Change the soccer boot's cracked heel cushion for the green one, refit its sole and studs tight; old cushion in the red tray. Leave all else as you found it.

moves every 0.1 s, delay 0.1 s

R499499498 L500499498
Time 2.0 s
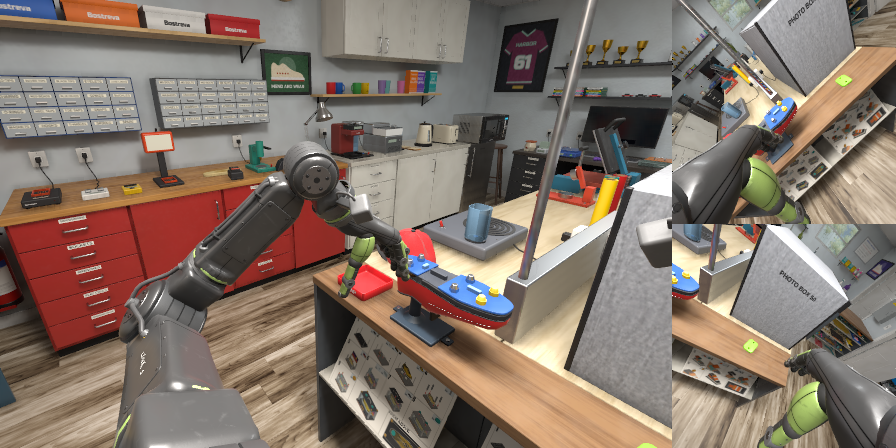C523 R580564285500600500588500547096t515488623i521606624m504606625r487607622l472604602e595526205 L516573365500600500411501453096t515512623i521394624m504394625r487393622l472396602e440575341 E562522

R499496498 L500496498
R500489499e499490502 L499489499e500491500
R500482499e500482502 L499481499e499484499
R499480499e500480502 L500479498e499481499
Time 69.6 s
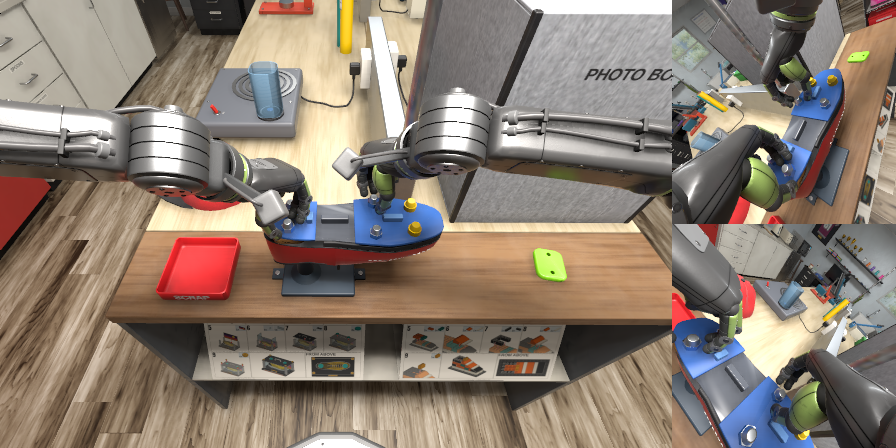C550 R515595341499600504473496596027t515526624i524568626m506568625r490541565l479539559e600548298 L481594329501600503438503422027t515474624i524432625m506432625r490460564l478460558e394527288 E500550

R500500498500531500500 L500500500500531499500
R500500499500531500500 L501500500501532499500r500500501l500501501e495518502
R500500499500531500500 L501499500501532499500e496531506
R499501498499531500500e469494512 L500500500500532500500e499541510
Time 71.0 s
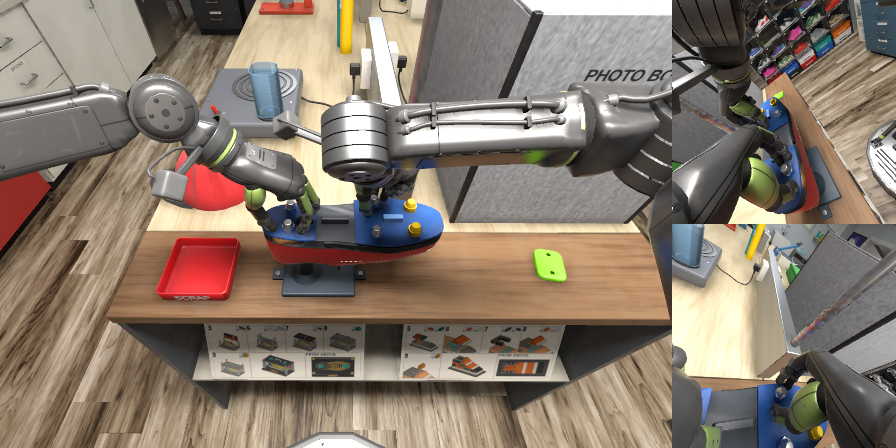C550 R515596340502600503549496587027t515526624i524568626m506568625r490540566l479539559e578542308 L480594329504600501401504491027t514474624i524432625m506433625r490460566l478461560e391545290 E500550

hold
hold
hold
R501499499500499500500t500505500i500494500m500495500 L501499498500499500500t500497501i500505500m500504500
Re501493499 Lm500505500
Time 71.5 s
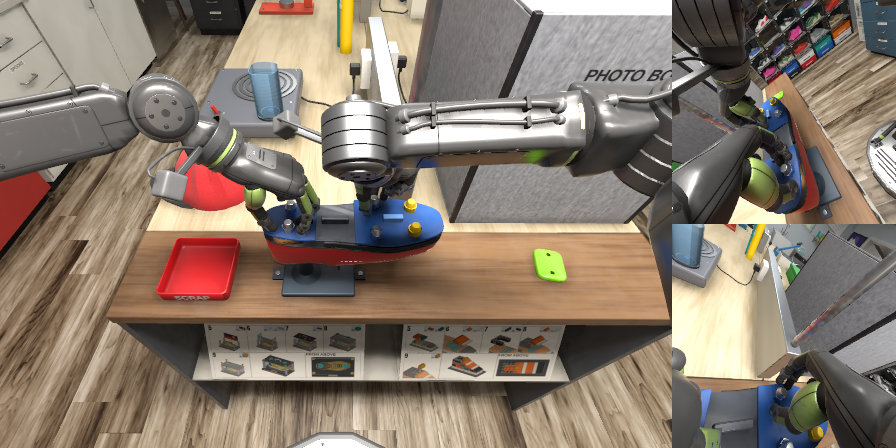C550 R515596340502600503549496587027t515526624i524568626m506568625r490540566l479539559e578542308 L480594329504600501401504491027t515474624i524432625m506433625r490460566l478461560e391545290 E500550

R502498499500499500500i500494500m500495500 L502499499500498500500t500496500i500505500m500505500
R501498499500498500500t500504500i500494500m500495500e503490498 L502498499t500494500i500506500m500505500
R501499499500497500500t500503500i500494500m500495500 L502498498500498500500m500505500
R501499499500496500500t500504500i499499499m500495500 L501499498500496500500t500495500i499506500m500503500
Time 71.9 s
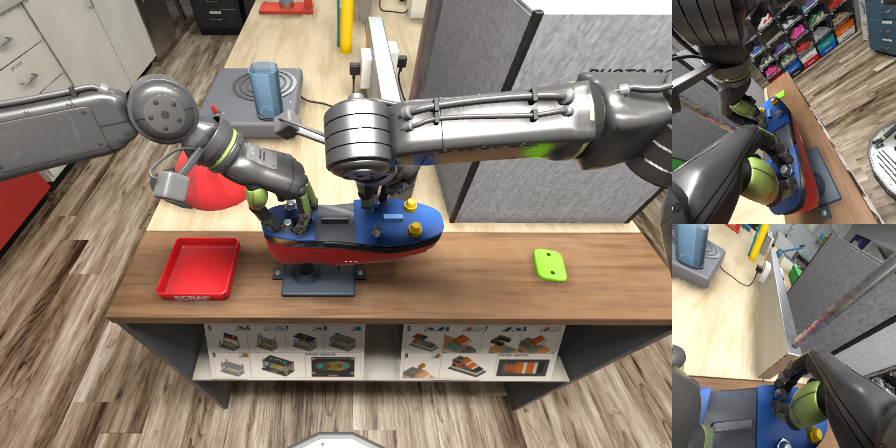C550 R515595340502600503547496588015t515531624i524561626m506561625r490540566l479539559e578539307 L481594329504600501401504488015t515469625i524439626m506438626r490460566l478461560e391545289 E500550

R501499499500493500500t500503499i499496498m500499499 L500499499500493500500t501498499i499502499
R501499498500489500500t500510497i499493498m500497498r500500498l500501499 L500499499500488501500t501491498i499504499m500504498r500500499l501500499
R501499499500479500500t500513496i499491498m499495497r500500497l501500497 L500500499500478501500t502486496i499506498m499507497r500500497l501500497
R501499500500470501500t500511497l501501497 L500499499500469500500t502487496i499506498
